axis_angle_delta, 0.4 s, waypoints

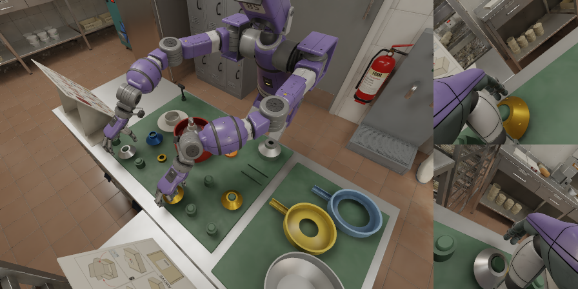R 749 -242 928, 1 0 -100, 98 -18 1, 87, tips 15 -4 124, 24 97 126, 6 97 125, -10 40 66. L 750 63 893, 1 0 -100, -100 9 -1, 87, tips 15 4 124, 24 -97 125, 6 -97 125, -10 -40 66. Base. Camera 892 434 1585, -46 -44 -77, -66 75 -4

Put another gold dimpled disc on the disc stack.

right position: 0.0 0.0 0.0; gripper: 8.7; thumb: 0.0 0.0 0.0; middle: 0.0 0.0 0.0; ring: 0.0 0.0 0.0
left position: 0.0 0.0 0.0; rotation: -0.06 -0.31 -0.95 0.5; gripper: 7.4; thumb: 0.0 -0.7 0.0; index: 0.0 0.6 0.0; middle: 0.0 0.5 0.0; ring: 0.0 0.0 0.0
base: 0.0 0.0 0.0
